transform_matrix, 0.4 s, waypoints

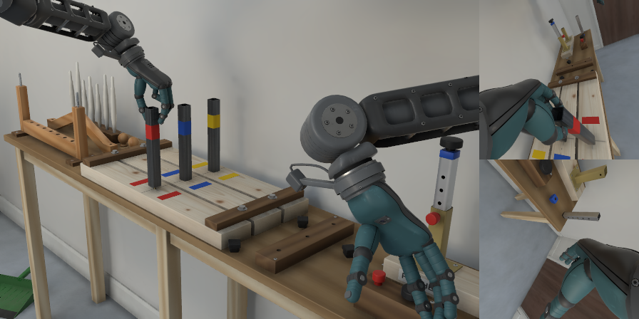R -234 -246 197, -76 -11 -64, 45 -79 -41, 96, tips 15 -12 123, 21 106 124, 4 106 125, -13 107 122. L 379 326 223, -2 1 -100, 3 100 1, 17, tips 14 -30 123, 25 -70 126, 6 -53 121, -10 -43 56. Base. Camera -816 -216 565, 91 25 -33, 27 -96 1
right matrix: 0.459 0.453 -0.765 -0.234 0.603 -0.790 -0.106 -0.246 -0.652 -0.413 -0.636 0.197; gripper: 0.096; thumb: 0.015 -0.012 0.123; index: 0.021 0.106 0.124; middle: 0.004 0.106 0.125; ring: -0.013 0.107 0.122
left matrix: -0.999 0.029 -0.017 0.379 0.029 1.000 0.008 0.326 0.018 0.008 -1.000 0.223; gripper: 0.017; thumb: 0.014 -0.030 0.123; index: 0.025 -0.070 0.126; middle: 0.006 -0.053 0.121; ring: -0.010 -0.043 0.056
base: 0.000 0.000 0.000

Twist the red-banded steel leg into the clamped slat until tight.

right matrix: 0.459 0.453 -0.764 -0.235 0.603 -0.791 -0.106 -0.246 -0.652 -0.412 -0.636 0.197
left matrix: -0.767 -0.642 -0.011 0.375 -0.642 0.767 0.000 0.331 0.009 0.007 -1.000 0.223; gripper: 0.049; thumb: 0.016 -0.015 0.125; index: 0.024 -0.076 0.125; middle: 0.006 -0.078 0.125; ring: -0.010 -0.041 0.064
base: 0.000 0.000 0.001
